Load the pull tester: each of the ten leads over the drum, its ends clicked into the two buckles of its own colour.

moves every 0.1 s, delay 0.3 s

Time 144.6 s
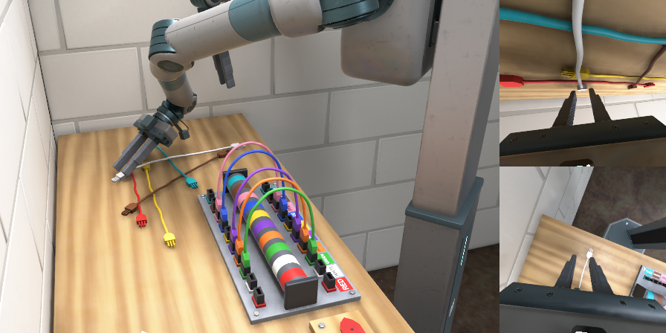C528 R482627621519598511550500413032e533548669 L409670566440555441570500429032e457577542

hold
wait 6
L501499499500500500468
hold
R501499498
hold
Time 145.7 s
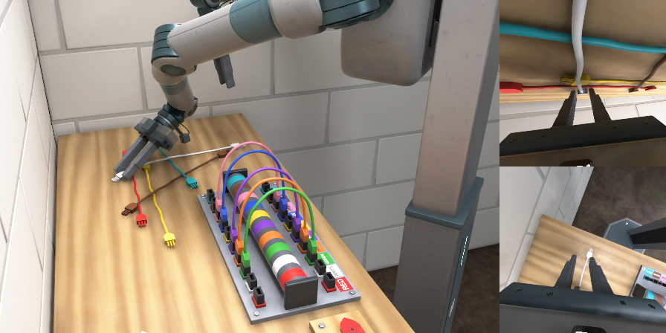C528 R482627621519598511550500413032e533548669 L409672567440555442570501429032e458578542

R501500498
R501501498
R502503498501500499500 L501498499502500498500
R502506498502501497500 L501495499506500493500
R504512497504503494500 L501492499513500485500
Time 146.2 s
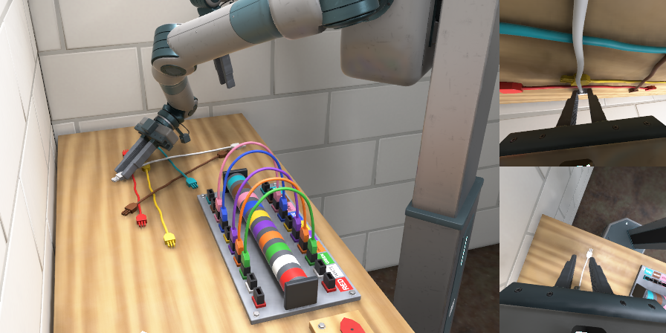C528 R482627621519598511550500413032e533548669 L409672567440555442570501429023e458578542

R506521493506506489500 L502490500522500476500
R509530490508508484500 L504489502528499469500
R511538486509509480500e466526459 L506489504533499465500e458467422
R513546485510510477500e461526449 L508490507534499465500e467477422
R515554486511511475500e461535440 L510490510533500466500
